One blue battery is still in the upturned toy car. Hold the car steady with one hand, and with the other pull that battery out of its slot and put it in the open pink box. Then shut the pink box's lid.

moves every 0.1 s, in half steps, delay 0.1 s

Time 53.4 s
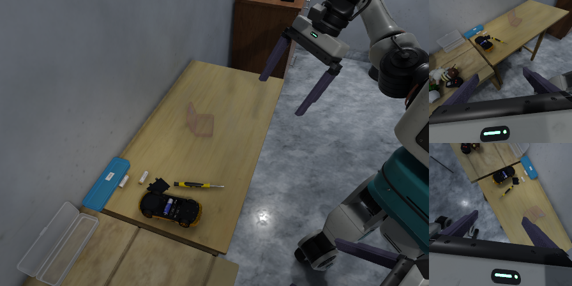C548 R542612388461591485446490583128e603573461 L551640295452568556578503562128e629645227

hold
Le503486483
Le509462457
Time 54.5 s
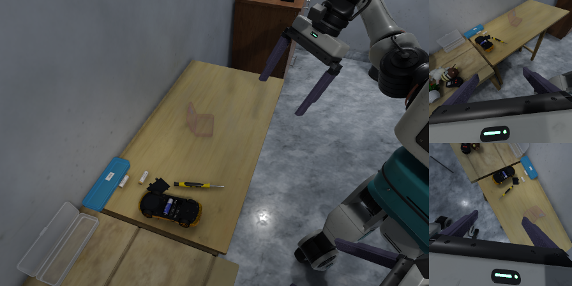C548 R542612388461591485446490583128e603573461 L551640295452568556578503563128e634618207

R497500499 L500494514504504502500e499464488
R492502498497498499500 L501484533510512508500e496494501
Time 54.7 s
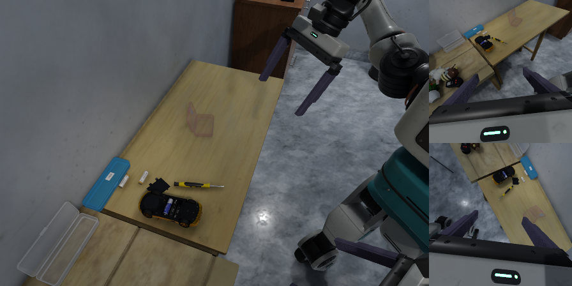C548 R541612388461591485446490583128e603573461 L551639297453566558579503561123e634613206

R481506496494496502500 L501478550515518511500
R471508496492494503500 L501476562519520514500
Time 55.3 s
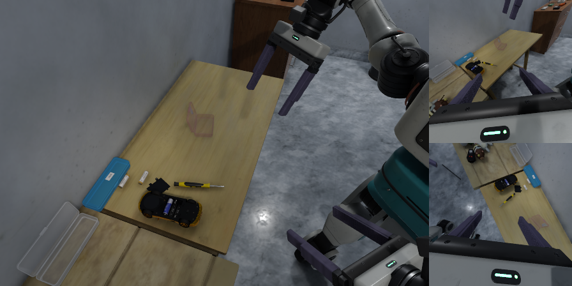C548 R530615386460587472439498579106e602576461 L551630317460544580590505542108e628621211

R446512489485488503500 L507458566529520517500
R446512489487486502500 L506456561530518516500
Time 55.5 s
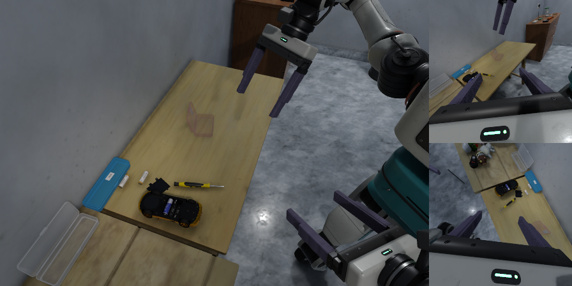C548 R524616384461585465435502576106e600577461 L552625325464533587593507536108e626626214

R446512489489486502500 L506454559530516516500
R448512487489486502500 L503454554532512515500
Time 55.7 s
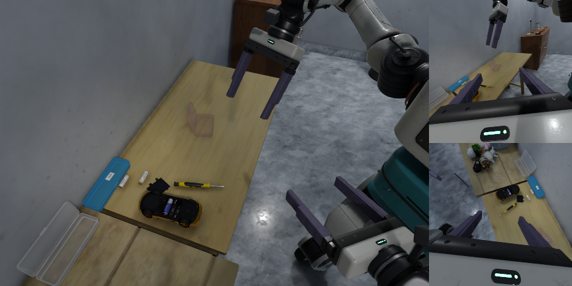C548 R518618383463583459431505572106e596579461 L552620331468520593595509531108e624631219

R448512485488486501500 L502452549533510513500
R448512485490486500500 L499448544533508513500
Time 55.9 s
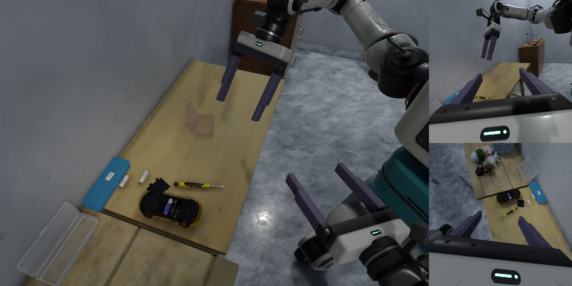C548 R511619381466581452426509567106e591581461 L553613338472503596596510528108e623637224

R448510485492484498500 L493448539534504511500
R450508484492484498500 L485450535535502508500
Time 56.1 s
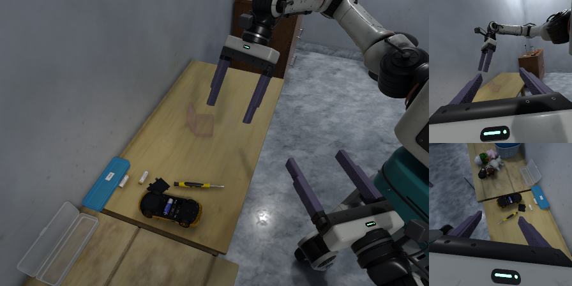C548 R505621379471580447422512561106e585584459 L551608342473490596595510528108e622643231

R450508481493484497500 L479452529536498507500
R452506480496484498500 L470454523537492504500
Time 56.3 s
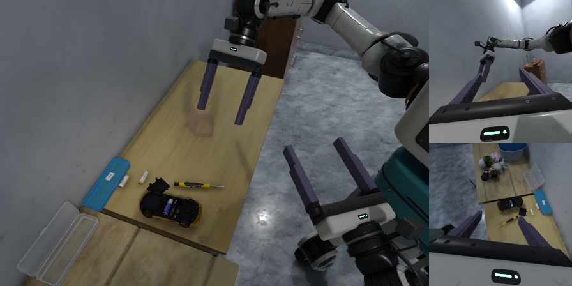C548 R500621377475579444418514556106e578587457 L549602345472476593595509530108e621649239

R453504477499484498500 L456460518533486499500
R453502477501484497500 L449468514531482496500
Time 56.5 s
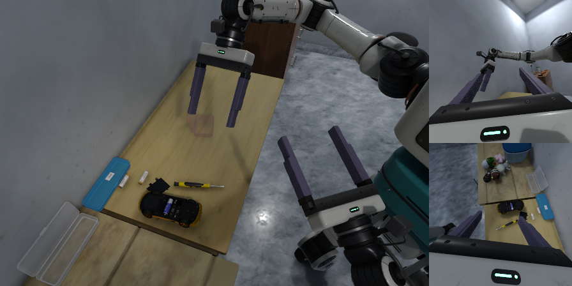C548 R496622375479579442416515552106e570592453 L545599347469467589594505535108e621654248

R451502475502484496500 L439478510526480492500
R452500472503484498500 L432486508521476488500
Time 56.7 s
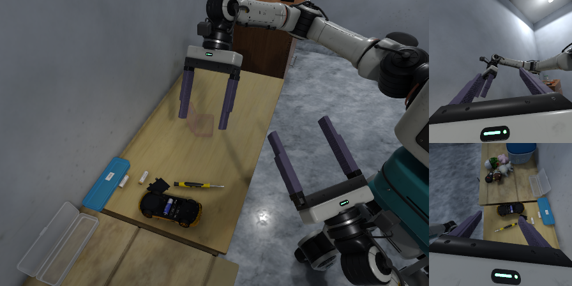C548 R490622372484579441413516546106e561596447 L538596348461459583591499542108e621657256

R454498471506484498500 L429496505515472487500
R456496472509484499500 L426508505510470483500
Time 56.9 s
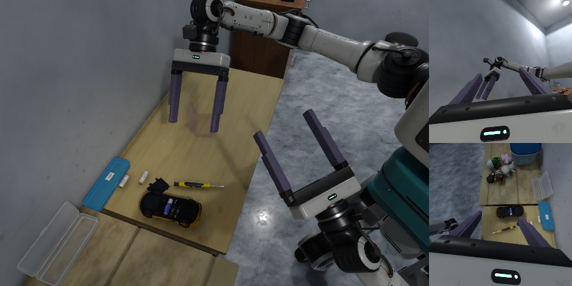C548 R485622369489581442410516540106e553599440 L530596349451457575586491551108e620657260

R457496469510486500500 L427518507505470479500
R457494469511488502500 L432524503501472480500e422414422
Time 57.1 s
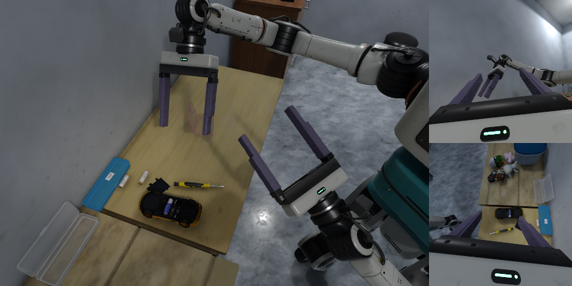C548 R480621365492583444408515535106e546599432 L522597350439459568578484560108e615653258

R455492470512490504500e456478436 L437534497494472480500e418396427
R455492470515492504500 L438544494489470476500
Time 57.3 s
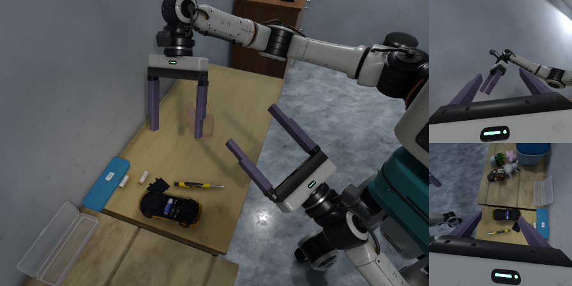C548 R476621362494585448406513532106e541597425 L515601350430464562571479568108e606643250

R455492470516492506500 L445548494484472477500
R457492469515492507500 L452550494481474476500
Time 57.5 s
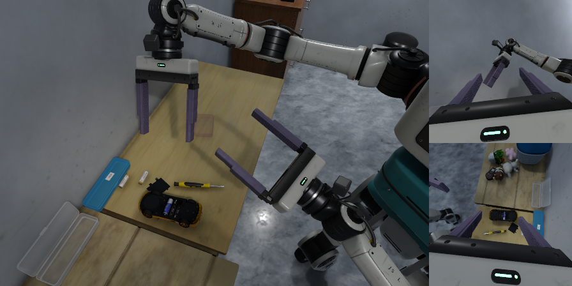C548 R471620359494588453405510529106e537593416 L509606349421474555561477576108e600634248

R458490471516494509500 L458552492480476478500
R460490474516496509500 L467552491480478478500
